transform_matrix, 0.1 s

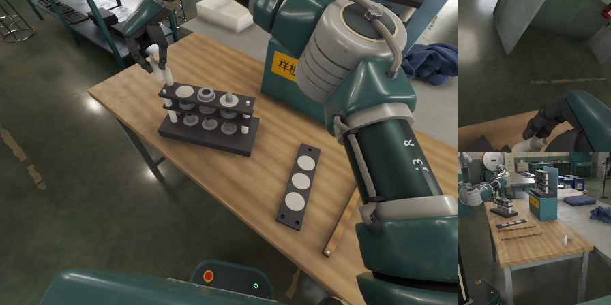R 523 264 226, -1 -3 -100, -25 97 -2, 12, tips 15 32 124, 23 59 125, 6 60 125, -10 43 56, -22 42 51. Base. Camera 124 14 504, 54 9 -84, 17 -99 0
matrix: -0.969 -0.247 -0.007 0.523 -0.247 0.969 -0.026 0.264 0.013 -0.023 -1.000 0.226; gripper: 0.012; thumb: 0.015 0.032 0.124; index: 0.023 0.059 0.125; middle: 0.006 0.060 0.125; ring: -0.010 0.043 0.056; little: -0.022 0.042 0.051
base: 0.000 0.000 0.000

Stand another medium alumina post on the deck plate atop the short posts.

matrix: -0.970 -0.245 0.001 0.525 -0.244 0.969 -0.022 0.268 0.004 -0.022 -1.000 0.212; gripper: 0.000; thumb: 0.017 0.045 0.120; index: 0.023 0.053 0.122; middle: 0.006 0.053 0.122; ring: -0.010 0.042 0.056
